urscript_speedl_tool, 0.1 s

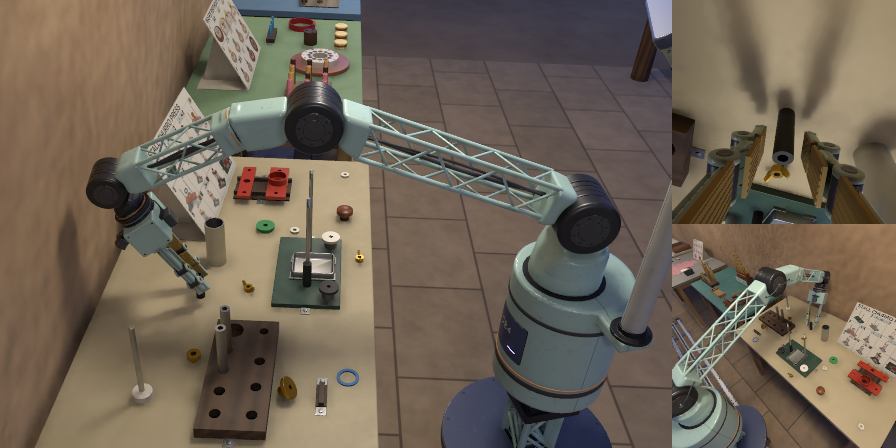R -297 1126 1367, 49 86 12, -24 0 97, 44. Base. Camera 1185, 2 57 82, 100 -4 0

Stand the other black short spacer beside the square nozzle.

speedl(in_tool([0.000, 0.000, 0.000, 0.00, 0.00, 0.00]), a=5)
rq_move(192)
set_base([0.000, 0.000, 0.00])
